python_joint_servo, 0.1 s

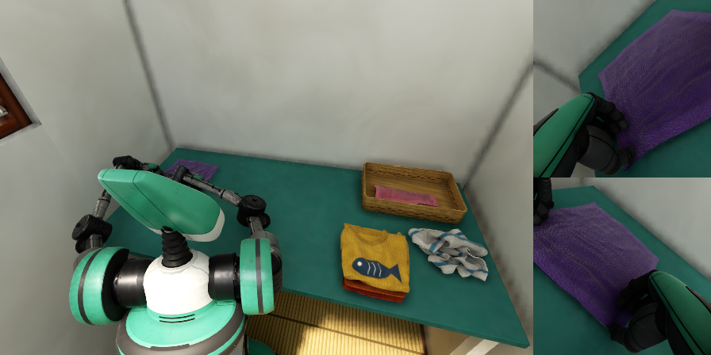R joints 98 -2 -72 66 36 -87 75, 669 107 817, 4 9 -100, 98 -20 2, 26, tips 15 29 124, 21 68 125, 4 70 124, -13 67 122, -28 69 109. L joints 93 36 -49 53 71 -68 -18, 764 302 817, 3 -1 -100, -91 41 -3, 26, tips 15 -28 124, 21 -68 125, 4 -70 125, -13 -67 122, -28 -69 109. Torso joints 98. Base. Camera -300 -233 1651, 78 -1 -62, -5 -100 -4
right.servo_j([1.719, -0.034, -1.248, 1.159, 0.630, -1.516, 1.303])
right.gripper.move(0.026)
right.move_thumb(0.015, 0.029, 0.124)
right.move_index(0.021, 0.068, 0.125)
right.move_middle(0.004, 0.070, 0.124)
right.move_ring(-0.013, 0.067, 0.122)
right.move_little(-0.028, 0.069, 0.109)
left.servo_j([1.616, 0.633, -0.847, 0.919, 1.233, -1.182, -0.310])
left.gripper.move(0.026)
left.move_thumb(0.015, -0.028, 0.124)
left.move_index(0.021, -0.068, 0.125)
left.move_middle(0.004, -0.070, 0.125)
left.move_ring(-0.013, -0.067, 0.122)
left.move_little(-0.028, -0.069, 0.109)
torso.move(0.098)
base.move(0.000, 0.000, 0.000)

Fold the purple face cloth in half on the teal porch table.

right.servo_j([1.716, -0.037, -1.250, 1.161, 0.628, -1.519, 1.309])
right.gripper.move(0.000)
right.move_thumb(0.019, 0.062, 0.110)
right.move_index(0.020, 0.050, 0.120)
right.move_middle(0.005, 0.060, 0.122)
right.move_ring(-0.013, 0.066, 0.122)
right.move_little(-0.028, 0.068, 0.109)
left.servo_j([1.606, 0.642, -0.845, 0.933, 1.234, -1.180, -0.306])
left.gripper.move(0.000)
left.move_thumb(0.019, -0.064, 0.107)
left.move_index(0.021, -0.047, 0.118)
left.move_middle(0.004, -0.058, 0.121)
left.move_ring(-0.013, -0.064, 0.122)
left.move_little(-0.027, -0.065, 0.109)
